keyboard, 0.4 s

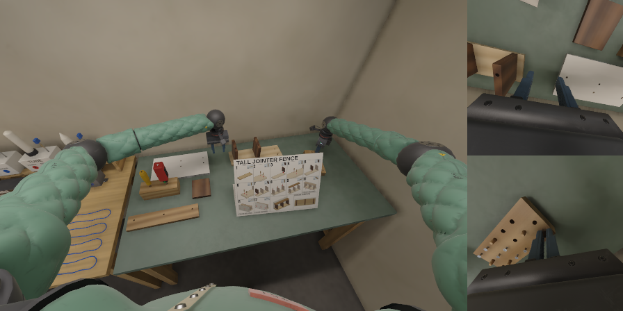R 536 811 781, 0 100 -1, 55 0 83, 7. L -84 698 675, 0 100 0, -98 0 -19, 45. Base. Camera 859, 0 74 67, 100 0 0

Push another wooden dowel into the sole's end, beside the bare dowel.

R> r11 x7
